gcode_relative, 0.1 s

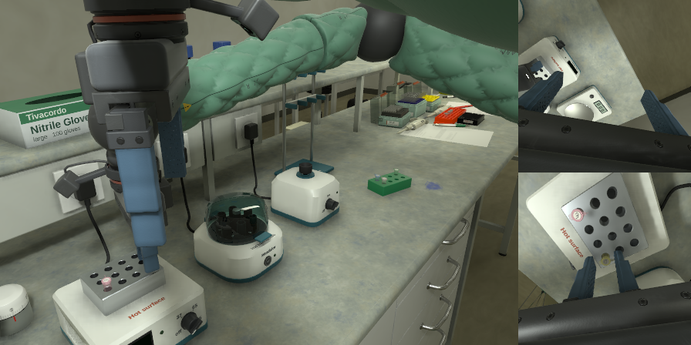R 884 -298 129, 0 0 -100, 45 -89 -1, 27. L 803 -98 328, 0 0 -100, 0 100 0, 110. Camera 737 199 465, -4 -92 -39, -100 5 -3

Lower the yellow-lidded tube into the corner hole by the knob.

T1 G91 G1 X-3.2 Y3.5 Z19.5 A0.1 B0.1 C0.0 S67.0
